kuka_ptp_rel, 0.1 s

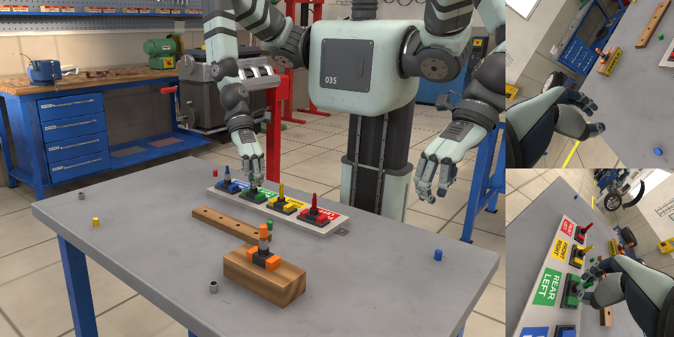R joints 130 12 16 125 -13 11 -64, 408 -60 62, 0 0 -100, 48 88 0, 18, tips 12 24 104, 20 55 106, 6 55 105, -8 34 55. L joints 146 8 -44 124 -46 1 -43, 433 348 153, -1 0 -100, -97 26 1, 22, tips 12 -22 105, 20 -56 105, 5 -56 105, -9 -34 55. Torso joints 766. Base. Camera 1074 538 411, -70 -63 -34, -67 74 0

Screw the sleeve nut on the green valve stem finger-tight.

R: PTP_REL {A1 -1.15, A2 -0.87, A3 -0.72, A4 -4.42, A5 -2.35, A6 -9.36, A7 -7.59}
R: GRIP(18.3)
L: GRIP(21.4)
